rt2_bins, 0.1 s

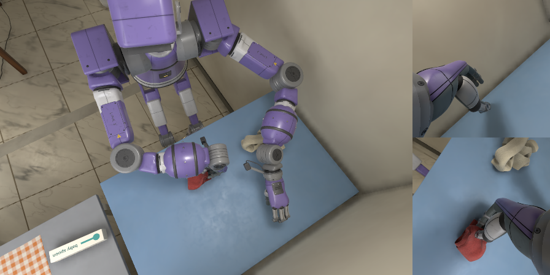R 448 23 830, 2 -61 -80, -1 80 -61, 5, tips 15 34 125, 21 54 126, 4 55 125, -13 50 122. L 689 189 893, 43 -7 -90, -89 14 -44, 53, tips 15 -13 124, 21 -80 125, 4 -80 125, -13 -81 122. Base. Camera 650 -65 1785, -33 14 -93, 37 93 1

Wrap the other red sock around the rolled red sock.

0 128 128 128 128 128 128 185 128 126 128 128 130 128 128 129 127 129 134 128 128 128 128 128 128 128 116 128 128 128 128 128 128 128 128 128 128 128 128 128 128 128
